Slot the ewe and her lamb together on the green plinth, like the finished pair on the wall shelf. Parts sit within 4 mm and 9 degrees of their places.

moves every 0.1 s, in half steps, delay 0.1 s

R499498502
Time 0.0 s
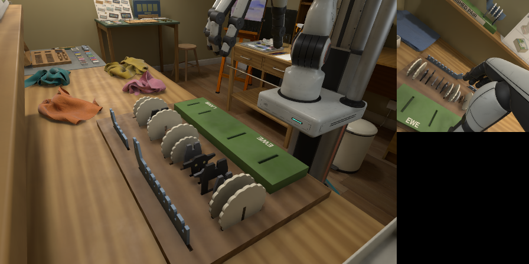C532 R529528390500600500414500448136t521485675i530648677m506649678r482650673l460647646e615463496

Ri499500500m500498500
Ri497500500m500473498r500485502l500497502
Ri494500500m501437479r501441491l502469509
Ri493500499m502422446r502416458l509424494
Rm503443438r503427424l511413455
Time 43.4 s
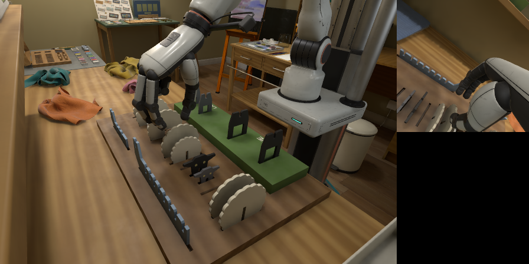C532 R483566370500600502415501448041t521531677i533592679m509595678r486557594l469555584e580469459

R482528403t500502499m500499499
R482540412t500505499i500496499m500497499r500500498l501500499
R485552427t500501500i500499500m500499500r501500500l501500500
R491558455t500504500
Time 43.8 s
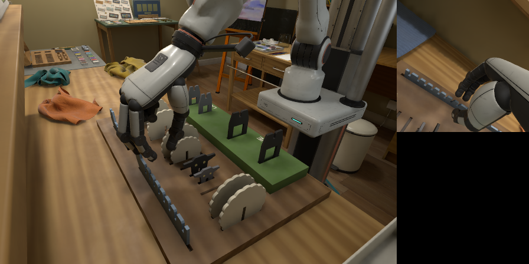C532 R479572348500600502415501448027t521540676i533587678m509589677r486557594l469555584e571479444

R495556479t500504500r500500501
R496540498i500499500m500498500r499500500
R498526504t501510498i499495499m499494499r499500496l500501497
Rt500501500i500501500m499500500r500500499l500500501
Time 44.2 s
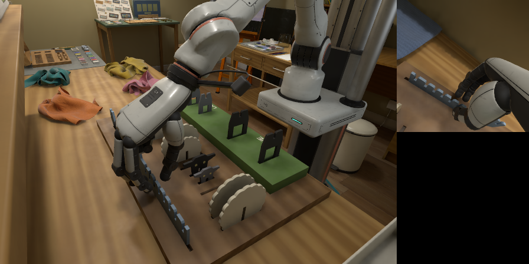C532 R478584341500600501415501448021t521545676i533586678m509587678r486557594l470555584e567485437

R500502504m500502501r500500501l500500501
hold
R501498503r500500501
hold
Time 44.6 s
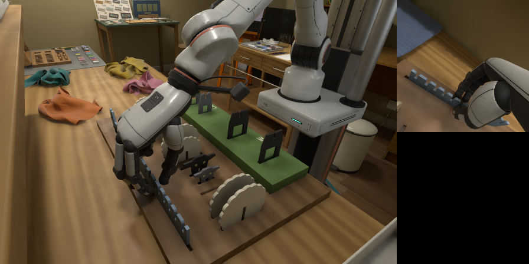C532 R478586342500600501415500448019t522546676i533587678m509587678r486557594l470556585e567485437

hold
hold
R500496504
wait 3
Rt500504500i500496500m500494499
hold
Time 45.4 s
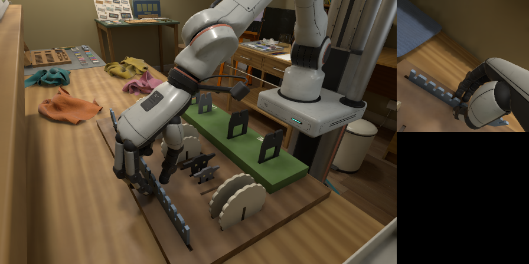C532 R478586342499600501415500448020t521546676i533587678m509587678r486557594l469556585e567485437

Ri500496500
Rt500503500i500496500m500496500
Rt500503500i500496500m500496500
Ri500496500
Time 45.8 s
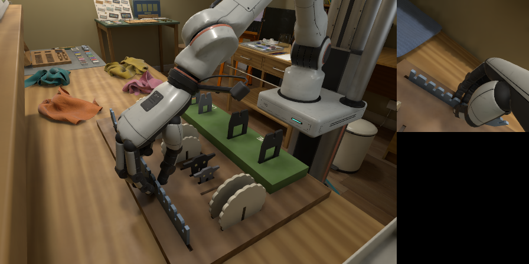C532 R478586342499600501415500448010t522550676i534583678m509581677r486557594l469556585e567485437

Rt500503500i500496500m500496500
Rt500503500i500496500m500496500
Rt500499500i500495500m500501500
Rt500501500i500499500m500499500
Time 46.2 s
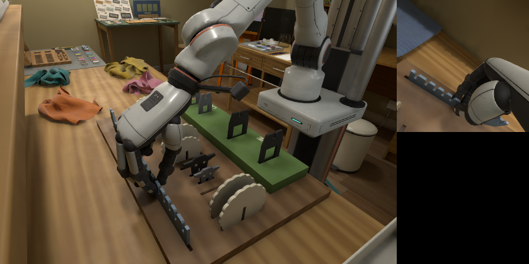C532 R478586342499600501415500448004t522552677i534578678m509577678r486557594l469556585e567485437

Rt500508498i499498499m500497499r500500498l501500499
Rt501516495i498496497m499493497r500500496l501500496
Rt502519494i498492497m499491496r500500496
Rr500500496l501501496
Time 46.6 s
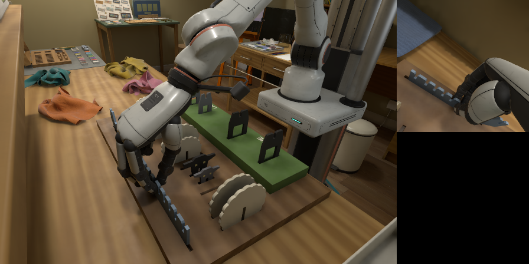C532 R478586342499600501415500448002t521554676i533577678m509577678r486557592l470556583e567485437

R501492503r500500496l501501496
R501482503m499491496r500500496
R501464503t502517494r500501496l500501497
R504444504i498492497r500501496l500501497
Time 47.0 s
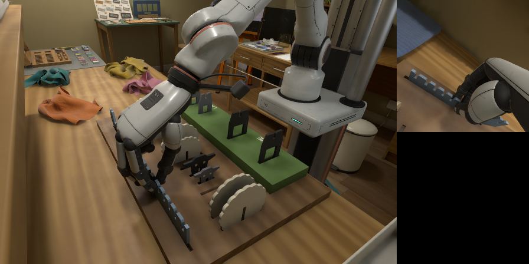C532 R478584342499600501415500448001t521555676i533576678m509576678r486557587l470557578e567485438

R516426513
R534414526r500501496l500501497
R551416541
R566428551
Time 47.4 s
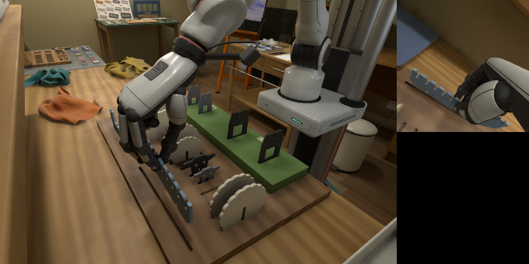C532 R481570344499600500415499448000t521555676i533577678m508576678r486558583l470558575e572479443

R576442559r499502498l500501498
R578450562
R580456563
R582460564
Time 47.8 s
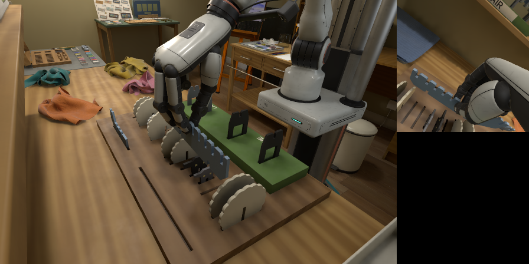C532 R496557356498600499415498448000t521555676i533577678m508576678r486560580l469559572e585468457

R584464565
R583470567
R585476568
R585486568
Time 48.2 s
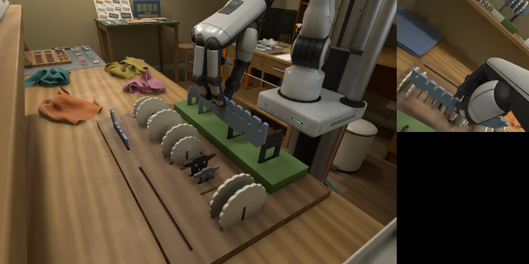C532 R514549369498600499415498448000t521555676i533577678m508576678r486560580l469559572e599462474

R572500557
R558518545
R535528529
R518528514
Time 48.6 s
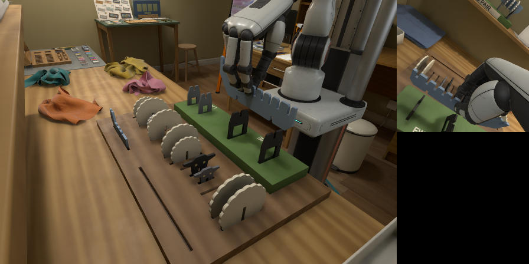C532 R530549381498600499415498448000t521555676i533577678m508576678r486560580l469559572e609462489

R506520505
hold
hold
hold
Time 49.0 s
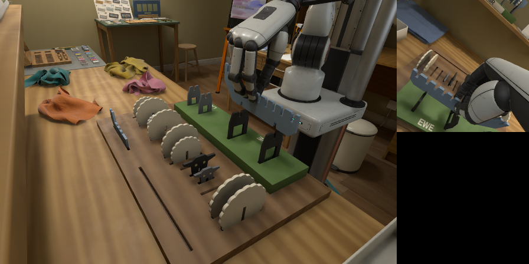C532 R532553383499600500415499448000t521555676i533577678m508576678r486560580l469559572e610462490

R499506502496494503500
R499514502496490504500
R501522503496494503500
R499524502
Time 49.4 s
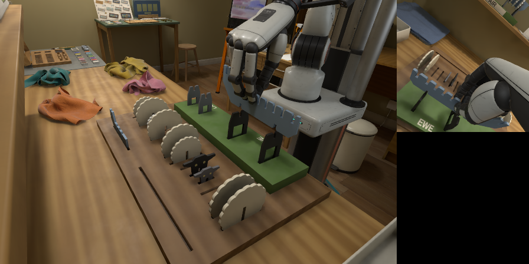C532 R532555383498600499417497444000t521555676i533577678m508576678r486560580l469559572e610462491

R499526502
R499526502
R501524503
R501520503
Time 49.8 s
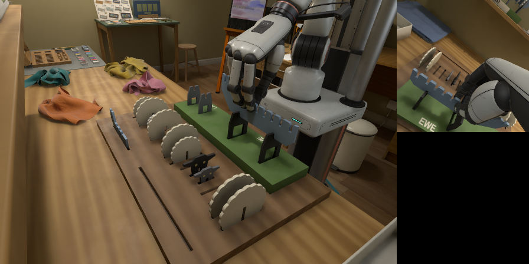C532 R532560383497600498417497444000t521555676i533577678m508576678r486560580l469559572e609462489

R502512501
hold
Rt501516494i499491496r500502499
hold
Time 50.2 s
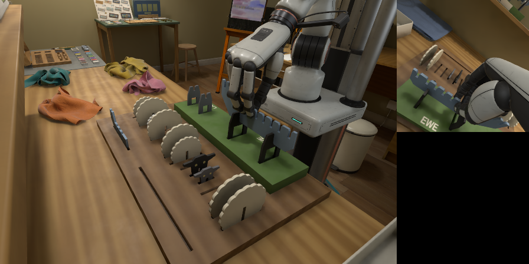C532 R532563383497600498417497444000t521555676i533577678m508576678r486560580l469559572e609462489

hold
hold
R499500502
R497500501
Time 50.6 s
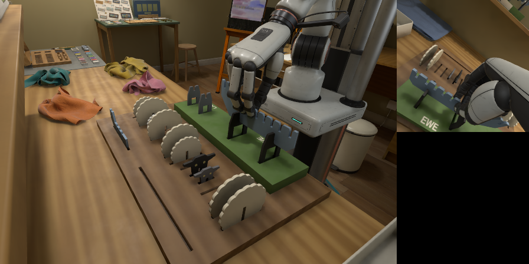C532 R532563383497600498417497444000t521554676i534576677m508576678r486561579l469559572e609462489

hold
R499500502
hold
hold
Rt500508498i499496499m500496498
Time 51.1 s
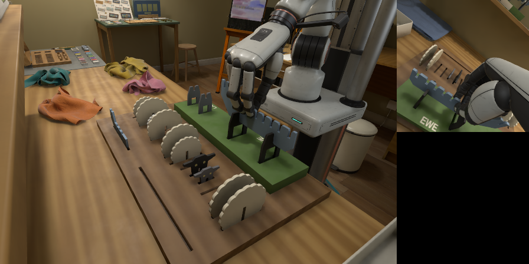C532 R532564383497600498417497444000t521554676i534576677m508575678r486561579l469559572e609462488

Rt500501500i500499500m500499500
Rt500499500i500501500m500501500
Rt500499500i500502500m500502500
Rt500499500i500503500m500503500
Rt500498500i500503500m500503500
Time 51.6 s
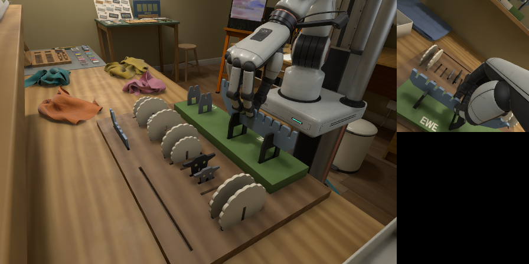C532 R532564383497600498417497444004t521552676i534578678m508577678r486561579l469559572e609462488

Rt500492500i500508500m500509500r500498505l501498505
Rt500493500l500498504
Rt500496500r500497510l501497508
Rm501502500r500499506l500499504
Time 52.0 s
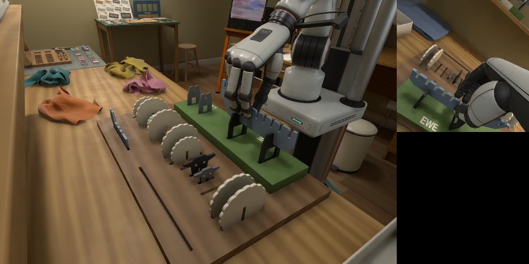C532 R532564383497600498417497444017t521546676i534585678m508585678r486560583l469558575e609462488

R501492503r500500505
R501482503r500500503l501500502
R495464502r500500503l501500502
R483446503r500500503l501500502
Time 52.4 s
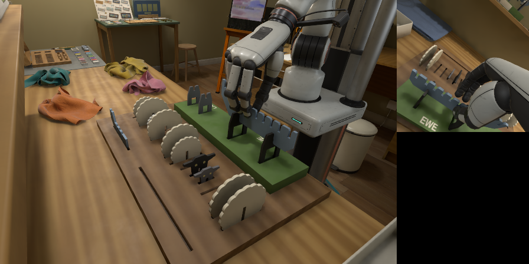C532 R532562383497600498417497444020t521545676i534587678m509587678r486559590l469556580e609462489

R458446508r500499502l500500502
R426456514r500499502l500500503
R404478516
R397498517500502500500l501499502
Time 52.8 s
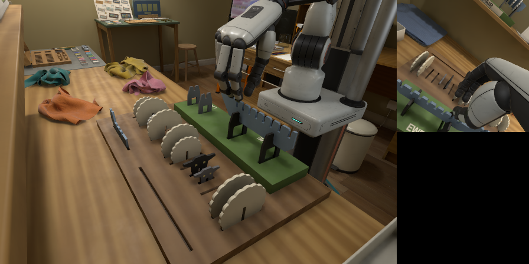C532 R523552384497600498417497444020t521545676i534587678m509587678r486558593l469556583e609462488

R397514517
R397522517
R399526518502504501500
R401530519
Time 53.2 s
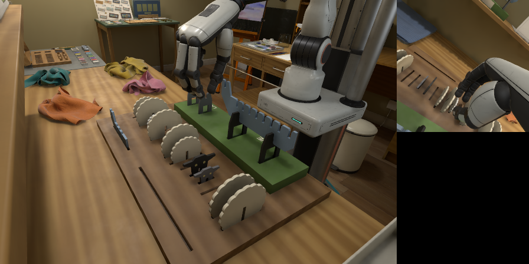C532 R500554388499600498417498444020t521546676i534587678m509587678r486557594l470555585e600462478

R401534519
R401536519501502503500
R402538517501504503500
R405540515
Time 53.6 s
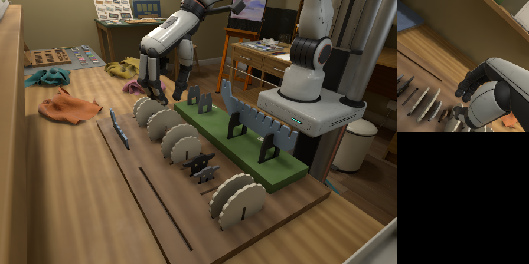C532 R479561391500600500416500446020t521546676i534587678m509587678r486557594l470555585e585465469

R407544516499502502500
R406548517
R411554516501502503500
R424560513
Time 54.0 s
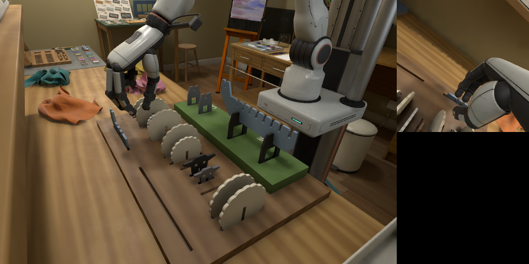C532 R458570395500600500415501447020t521546676i534587678m509587678r486557594l470555585e569472463

R443564511
R468562506
R487550503
R500536500
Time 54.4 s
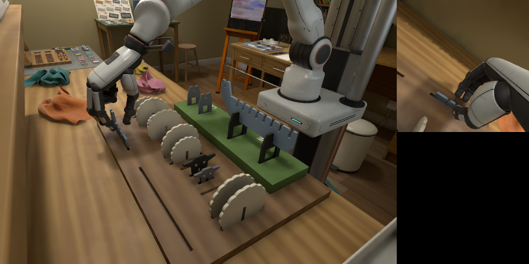C532 R445584397500600501415501447020t521546676i534587678m509587678r486557594l470555585e557480460

R504518502
R504506500
hold
hold
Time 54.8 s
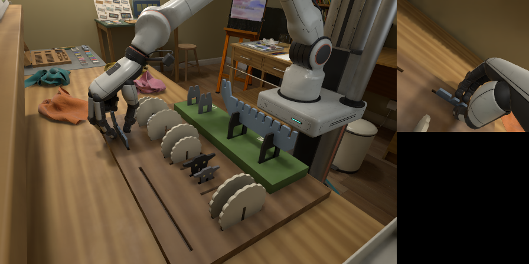C532 R444589397499600501415500447020t521546676i534587678m509587678r486557594l470555585e555482459

hold
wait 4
Rt500505500i500496500m500495500
hold
Ri500495500m500495500
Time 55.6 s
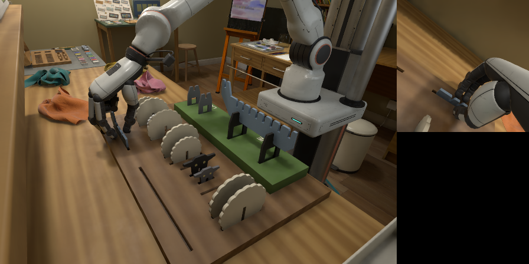C532 R445589397499600501415500447016t521548677i534585678m509584678r486557594l470555585e556481459

Rt500504500i500495500m500495500
R502498501t500504500i500495500m500495500
Rt500504500i500495500m500495500
Rt500504500i500495500m500495500
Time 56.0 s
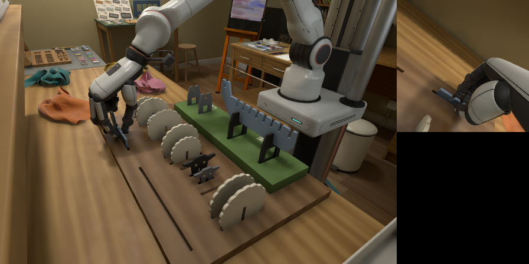C532 R445589397499600501415500447005t521553677i534579678m509578678r486557594l470555585e556481459

Rt500499500i499495500m500500499
Rt501507498i499498499m499497498r500500499l500500499
Rt502515495i498495498m499494497r500500496l500500496
Rt502521492i498494496m499492496l501500496
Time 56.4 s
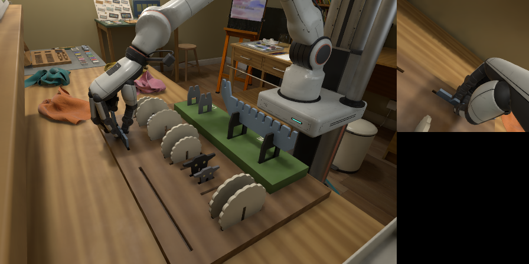C532 R445589397499600501415500447003t521553677i534576678m509577677r486557593l470555584e556481459

Rt502519493i498492496r500500496l501501496
R502492501t502518494i498491497m499491496r500500496l501501496
R502482501i498491497r500500496
R502464501r500501496l500501497
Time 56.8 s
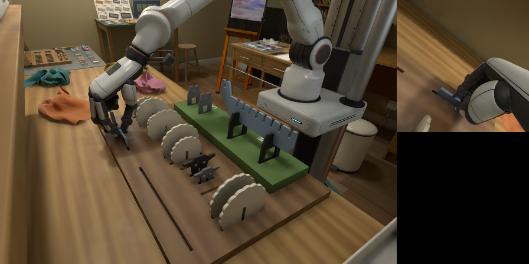C532 R445588397499600501415500447000t521555676i533577678m508577678r486557588l470556579e556481459

R503444504500502500500r499501496l500501497
R508428506500512500500
R517418511500526500500m500491496r499501496l500501497
R528426516500538500500
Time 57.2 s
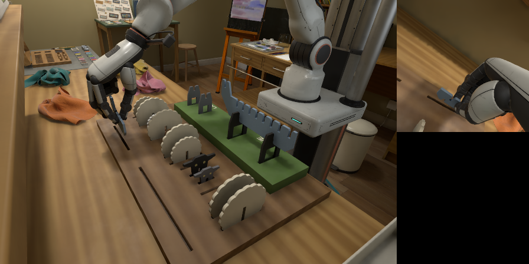C532 R446576397499600500412499453000t521555676i533576678m508576678r486558583l470557575e560478461

R532442521501546498500
R534454522501550498500r500502498l500501498
R537462523503556499500
R540466527503564499500
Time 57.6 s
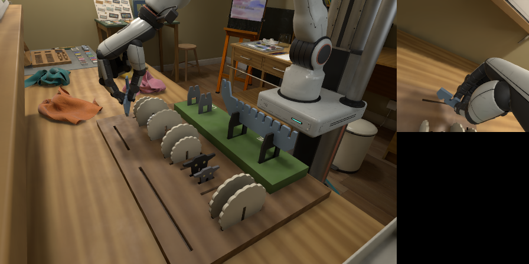C532 R452564401499600499401499486000t521555676i533576678m509576678r486559580l469559573e570472462

R544472529503568499500
R544474529503568499500
R544478529504568500500
R544482529504568497500
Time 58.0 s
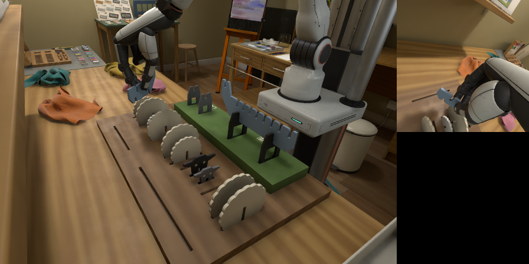C532 R461558407499600499407499536000t521555676i533576678m509576678r486560580l469559572e576470462

R545486530504570497500
R547488531504570497500
R548490529502570496500
R546490528502570496500
